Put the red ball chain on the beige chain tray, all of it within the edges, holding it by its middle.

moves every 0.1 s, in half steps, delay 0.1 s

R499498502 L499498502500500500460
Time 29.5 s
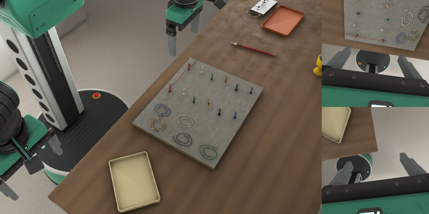C551 R434647322500600501443501418110e349559343 L516646422501600500444501417110e535615510

L500506506500510500460e502490506
L499516513500526500460e505472517
L501522516498536501460e507466525
R499496504 L501524518498538501464e504484522
L501524518500538500500e502504514
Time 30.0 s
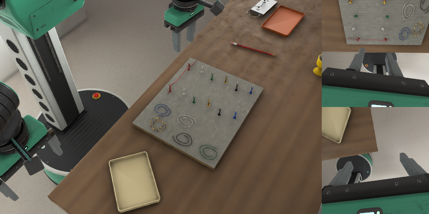C551 R434647322500600501443501418110e349560343 L516650424501600500429500430038e536610514

L501528516500538500500e502518514
L502526514500538500500e502516514
L500526515500538500500e501514512
L500526515500538500500e501514510
L500526515500538500500
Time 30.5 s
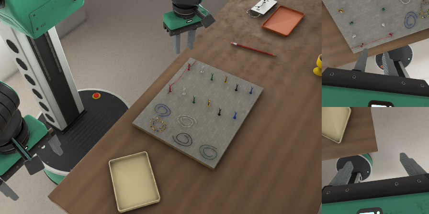C551 R434647322500600501443501418110e349560343 L516657428501600500408501460034e536613518

L500526515498538501500
L500526515498538501500
L501526512500538500500
L501528512500538500500
L499528511500538500500
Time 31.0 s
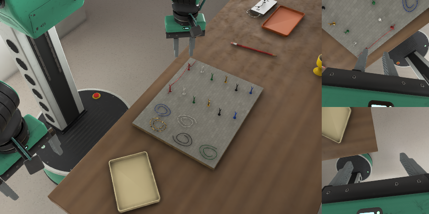C551 R434647322500600501443501418110e349559343 L517665431500600500400500496034e537617522

L499528511500538500500
L501528510500538500500e500506508
L500528508500538500500
L500526506500538500500
L500528506498538501500
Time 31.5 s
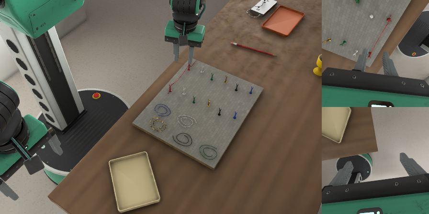C551 R434647322500600501443501418110e349559343 L517673433500600500405500533034e537619524

L500526506498534501500
L499520504500528500500
L499512502500518500500
L499506502500508500500
hold
